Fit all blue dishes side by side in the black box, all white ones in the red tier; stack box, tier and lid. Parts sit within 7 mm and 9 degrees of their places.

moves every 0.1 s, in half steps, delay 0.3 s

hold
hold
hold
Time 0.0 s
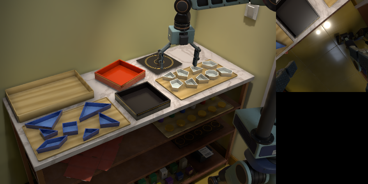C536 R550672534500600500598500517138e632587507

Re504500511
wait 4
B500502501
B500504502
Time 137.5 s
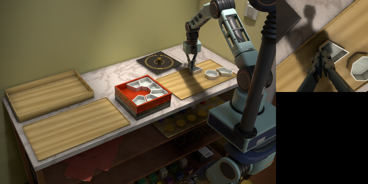C536 R588745655509600501598491519002e601625585

R450430454500524500500
R444424451500526500500
R443428450498528499500
R438438446498530499500
R430448440498534499500
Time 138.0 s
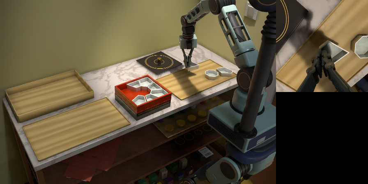C536 R578732646508600500600492503002e597616577

R427472434500534500500
R424490432500536500500
R425498433498536499500
R423500433499538502500
R424502432500538500500
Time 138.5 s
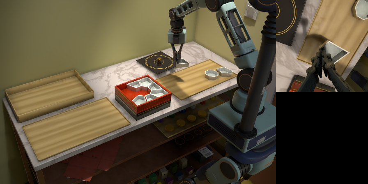C536 R560719629508600498596491472002e590608564

R424500432500538500500
R423500433500536500500
R424500432499536502500
R424500432499538502500
R425498433500538500500
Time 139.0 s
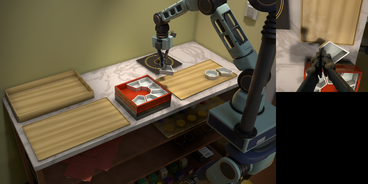C536 R539719611507600495580491440002e581607554

R424498432500538500500
R422500431499536502500
R424504435499536502500
R424508432500538500500
R429510436500536500500
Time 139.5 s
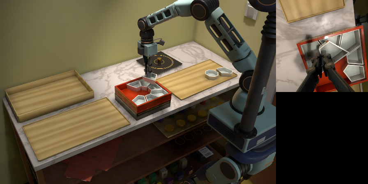C536 R517718592505600492554491416002e572609544

R432512441502532501500
R453510459500522503500
R472506474499514502500
R489502491
R497500497
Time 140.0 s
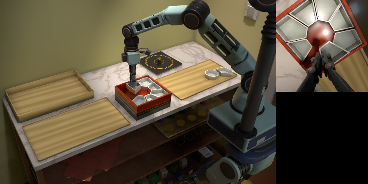C536 R498721574503600491524491403002e562615536

hold
hold
hold
hold
R500506500
R500512500
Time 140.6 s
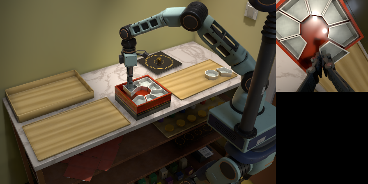C536 R496721572502600491520491403002e561616534

R501516498
R501518498
R500522500
R500524500
R500526497
R499524494
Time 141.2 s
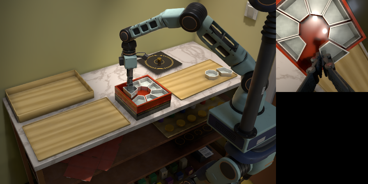C536 R496725572502600491520490403002e560617535

R498522496
R500516497
R498512499
R498508499500502500510
R500504500500502500507
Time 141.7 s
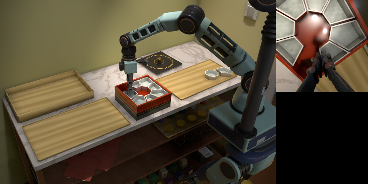C536 R495731571502600491520491403002e558620535

R500502500
hold
hold
hold
R500476500
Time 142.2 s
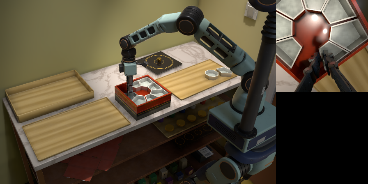C536 R495734571502600491520491402013e557621535

R500454500
R504442501500498500500
R513448506
R537468518500494500500
R563488531502488501500
R581498541503484500500
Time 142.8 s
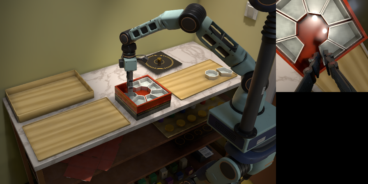C536 R496725571502600491520491402013e560617534

R594500546503482500500
R600500549503482500500
R601500547503484500500
R598500547503484500500
R600500549503482500500
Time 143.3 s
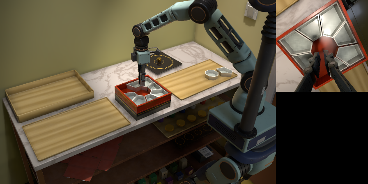C536 R513721580502600493531493405013e570607537

R600500549503482500500
R600500549503482500500
R598500547503482500500
R597498546503482500500
R598498547503482500500
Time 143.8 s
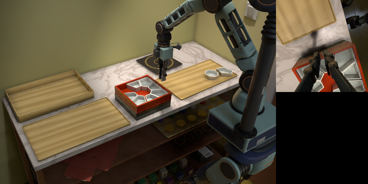C536 R541721593501600496547496412013e583599541

R600500549503484500500
R600500549503484503500
R598500547503482503500
R598500547503482500500
R600500549503482500500
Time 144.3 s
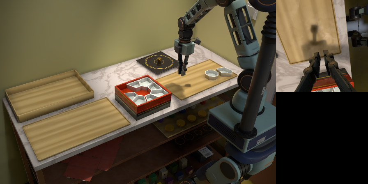C536 R569721607500600499561499421013e595595546

R600500549502482501500
R598500547502482501500
R600502549504482501500
R597502549503484503500
R598500547502484501500
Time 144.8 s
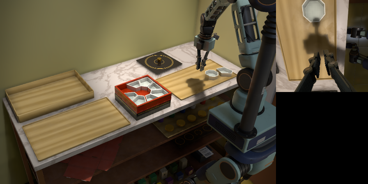C536 R596721620498600501573502432013e607595553

R598502547502482501500
R597512546503482503500
R594526546503484503500
R591542544502484501500
R583552540502486501500
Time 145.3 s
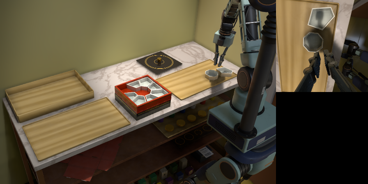C536 R624722634495600502584505446013e618599563

R567550532503488500500
R543536523503492500500
R522518511503496500500
R507506504
hold
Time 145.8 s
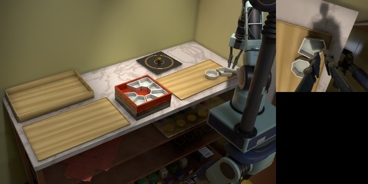C536 R647733645492600502590508458013e631609577

hold
R499512502
R496524502
R496532502
R498532499
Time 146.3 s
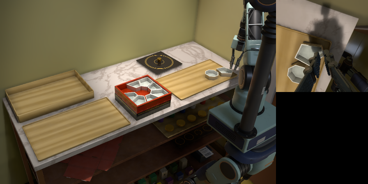C536 R650735646492600503591508460013e633611579

R501530498
R500524500
R500518500
R502510501
hold
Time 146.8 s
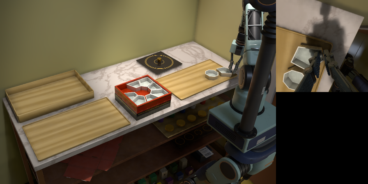C536 R649743647492600503591508460013e633615583

hold
R500500500500500500487
hold
hold
hold
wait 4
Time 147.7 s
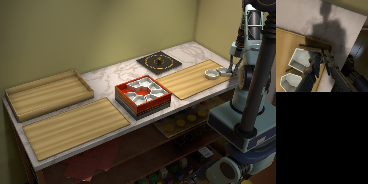C536 R649745647492600503591508460013e633617584

hold
hold
hold
hold
R500476500
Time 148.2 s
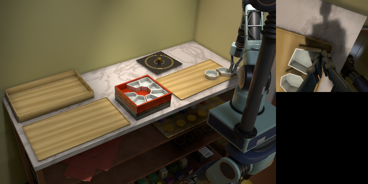C536 R649746647492600503591508460002e633617584

R498448499
R488422495
R475408490499498502500
R453412479
R433428468500496500500
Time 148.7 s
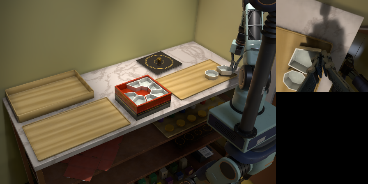C536 R649740647492600503591508460002e633614581

R415452461500496500500
R406476456499496502500
R400492454499496502500
R399496453499496502500
R400498454499496502500
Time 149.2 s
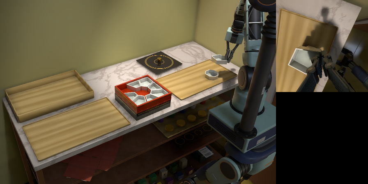C536 R635720640492600504592508462002e625600567

R402500455500494500500
R399500453
R399498453499496502500
R400498454499494502500
R400500454499494502500
